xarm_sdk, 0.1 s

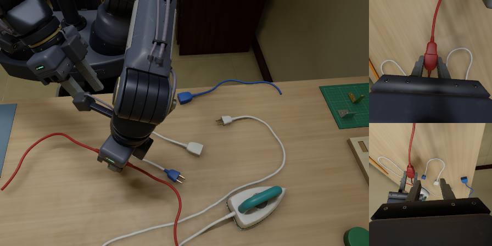R 469 139 955, 30 39 -87, -94 26 -21, 45. L 583 179 876, -2 -30 -95, -86 49 -14, 29. Camera 816 260 1400, -50 11 -86, 13 99 5
right.set_servo_cartesian([469.0, 138.6, 954.6, -166.4, 26.8, -99.4])
right.set_gripper_position(345)
left.set_servo_cartesian([582.6, 179.0, 876.2, -171.6, -15.6, -122.2])
left.set_gripper_position(225)

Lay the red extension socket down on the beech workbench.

right.set_servo_cartesian([444.2, 140.0, 949.7, -170.5, 26.2, -92.9])
left.set_servo_cartesian([590.4, 169.8, 851.6, -176.2, -15.6, -120.9])
left.set_gripper_position(1)
